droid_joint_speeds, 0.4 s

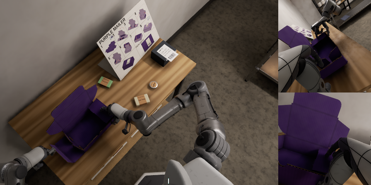R joints 33 52 -69 127 -12 -65 103, 574 -112 71, 36 33 -87, 93 -8 35, 49, tips 11 7 134, 16 96 135, 7 47 80, -11 43 71. L joints 46 59 -35 102 104 -74 -46, 611 243 130, 0 -7 -100, -3 100 -7, 31, tips 14 -18 123, 16 -83 124, 7 -47 80, -11 -44 71. Torso joints 784. Base. Camera 170 115 1303, 27 -33 -90, -74 -67 2

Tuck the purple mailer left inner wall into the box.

[0.00, 0.00, 0.00, 0.00, 0.00, 0.00, 0.00, 0.64, -0.003, -0.014, 0.000, -0.004, 0.011, 0.006, 0.000, 0.000, 0.000, 0.000, 0.000, 0.000, -0.33, -0.07, 0.30, -0.27, 0.42, 0.10, -0.54, 0.70, 0.000, 0.000, 0.000, 0.000, 0.000, 0.000, 0.000, 0.000, 0.000, 0.000, 0.000, 0.000, 0.000, 0.000, 0.000, 0.000]
